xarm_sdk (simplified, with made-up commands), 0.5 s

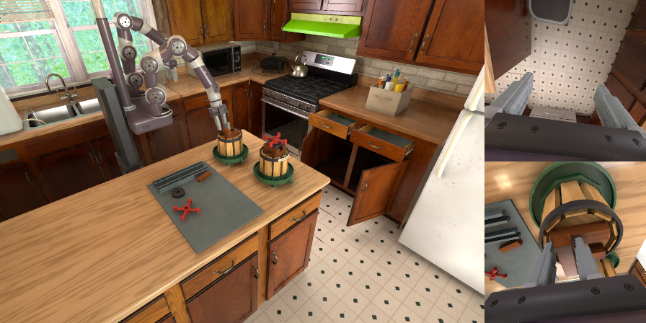R 332 -393 1112, 0 -33 -94, 100 -2 0, 32. L 320 187 1272, 0 -1 -100, 1 100 -1, 94. Base. Camera -373 -1528 1777, 49 66 -57, 79 -61 -3
right.set_servo_cartesian([331.5, -393.3, 1112.4, 180.0, 19.5, 89.1])
right.set_gripper_position(288)
left.set_servo_cartesian([319.8, 186.9, 1271.8, -179.6, 0.2, 179.3])
left.set_gripper_position(850)
base.move(0.0, 0.0, 0.0)

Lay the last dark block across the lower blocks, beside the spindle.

right.set_servo_cartesian([330.3, -392.3, 1138.6, 179.7, 19.6, 88.8])
left.set_servo_cartesian([320.0, 186.8, 1271.8, -179.6, 0.3, 179.3])
